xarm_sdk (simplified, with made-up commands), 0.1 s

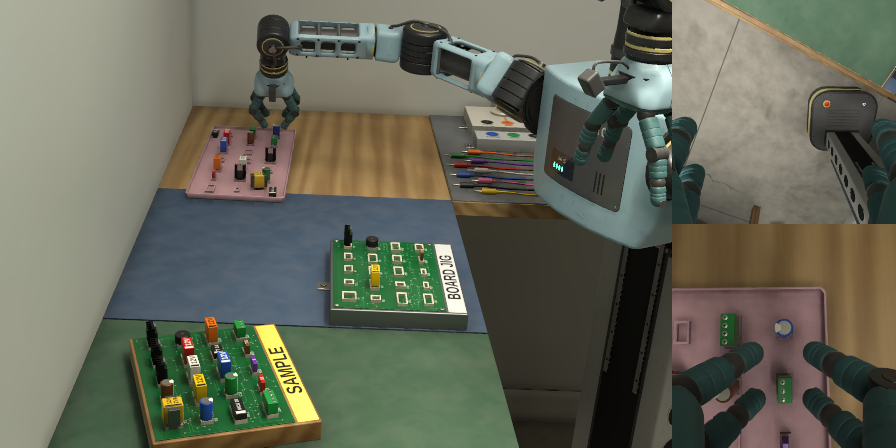R 352 -735 63, -20 -37 -91, -89 46 0, 26, tips 19 -21 131, 19 21 131, -19 21 131, -19 -21 131. L 403 401 355, 0 0 -100, 0 -100 0, 112, tips 19 66 131, 19 -66 131, -19 -66 131, -19 66 131. Base. Camera 1200 1217 755, -42 -81 -40, -90 44 5
right.set_servo_cartesian([351.6, -734.7, 62.5, 179.7, -24.5, -117.5])
right.set_gripper_position(194)
right.move_thumb(18.6, -21.1, 131.3)
right.move_index(18.6, 20.6, 131.3)
right.move_middle(-18.6, 21.2, 131.0)
right.move_ring(-18.6, -21.4, 131.1)
left.set_servo_cartesian([402.6, 401.3, 355.2, 180.0, 0.1, 0.0])
left.set_gripper_position(850)
left.move_thumb(18.6, 66.1, 131.1)
left.move_index(18.6, -66.1, 131.0)
left.move_middle(-18.6, -66.1, 131.0)
left.move_ring(-18.6, 66.1, 131.0)
base.move(0.0, 0.0, 0.0)

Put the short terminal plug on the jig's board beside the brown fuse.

right.set_servo_cartesian([350.4, -735.1, 44.5, 179.9, -24.8, -117.2])
right.set_gripper_position(136)
right.move_thumb(18.6, -18.1, 131.3)
right.move_index(18.6, 18.6, 131.3)
right.move_middle(-18.6, 18.2, 131.0)
right.move_ring(-18.6, -18.4, 131.1)
left.set_servo_cartesian([402.5, 401.1, 355.3, 180.0, 0.1, 0.0])
base.move(-0.1, 0.0, 0.0)
